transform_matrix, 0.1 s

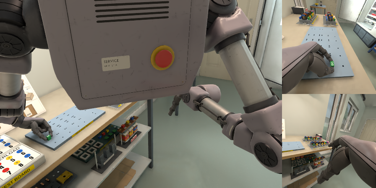R 316 -239 211, 45 38 -81, 89 -17 42, 96, tips 15 -12 123, 26 105 124, 5 106 125, -16 106 122, -40 102 103. L 488 319 32, -42 -45 -79, -83 54 13, 8, tips 14 -31 125, 22 -62 126, 5 -45 64, -12 -43 56, -28 -40 52. Base. Camera -447 89 655, 87 -23 -44, -27 -96 -3
right matrix: -0.024 0.894 0.447 0.316 0.908 -0.167 0.384 -0.239 0.418 0.416 -0.808 0.211; gripper: 0.096; thumb: 0.015 -0.012 0.123; index: 0.026 0.105 0.124; middle: 0.005 0.106 0.125; ring: -0.016 0.106 0.122; little: -0.040 0.102 0.103
left matrix: -0.369 -0.828 -0.422 0.488 -0.708 0.545 -0.450 0.319 0.602 0.132 -0.787 0.032; gripper: 0.008; thumb: 0.014 -0.031 0.125; index: 0.022 -0.062 0.126; middle: 0.005 -0.045 0.064; ring: -0.012 -0.043 0.056; little: -0.028 -0.040 0.052
base: 0.000 0.000 0.000

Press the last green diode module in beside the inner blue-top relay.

left matrix: -0.369 -0.828 -0.421 0.488 -0.708 0.545 -0.450 0.319 0.602 0.132 -0.787 0.032; gripper: 0.015; thumb: 0.014 -0.025 0.125; index: 0.022 -0.068 0.126; middle: 0.005 -0.044 0.066; ring: -0.012 -0.042 0.058; little: -0.028 -0.039 0.054
